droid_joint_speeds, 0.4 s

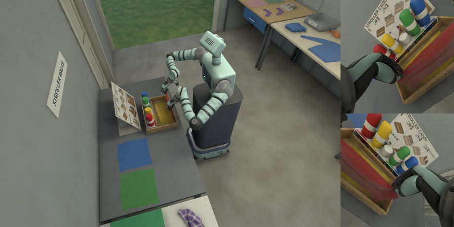R joints 61 51 -60 131 76 -116 122, 422 -109 163, 0 0 -100, 100 1 0, 0, tips 13 40 101, 17 45 104, 4 45 104. L joints 61 43 -61 128 78 -125 129, 419 87 156, 0 0 -100, -100 -2 0, 0, tips 14 -35 103, 19 -47 105, 4 -45 104. Torso joints 273. Base. Camera 584 1122 1356, -9 -63 -77, -97 23 -7

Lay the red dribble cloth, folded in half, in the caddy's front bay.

[-0.09, -0.04, -0.03, -0.11, -0.19, 0.13, -0.13, 1.00, 0.000, 0.000, 0.000, 0.000, 0.000, 0.000, 0.000, 0.000, 0.000, -0.10, -0.03, -0.03, -0.10, -0.22, 0.16, -0.16, 1.00, 0.000, 0.000, 0.000, 0.000, 0.000, 0.000, 0.000, 0.000, 0.000, 0.000, 0.000, 0.000, 0.000]
